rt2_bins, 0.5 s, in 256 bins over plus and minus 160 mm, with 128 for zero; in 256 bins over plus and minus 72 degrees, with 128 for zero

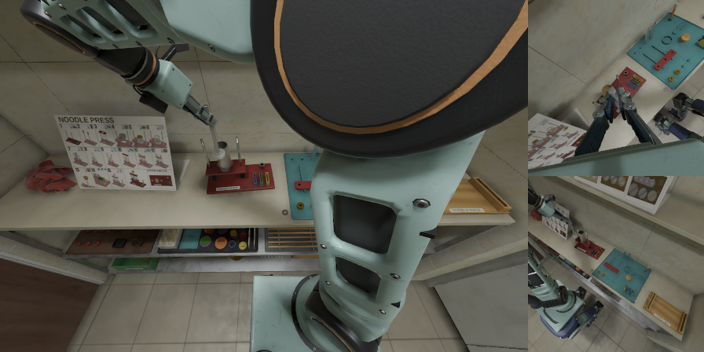R 428 298 353, 50 -29 -82, -50 -87 1, 11. Base. Camera -2 136 616, 65 1 -76, 2 -100 0

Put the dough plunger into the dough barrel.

0 160 133 128 128 128 128 255 128 128 128
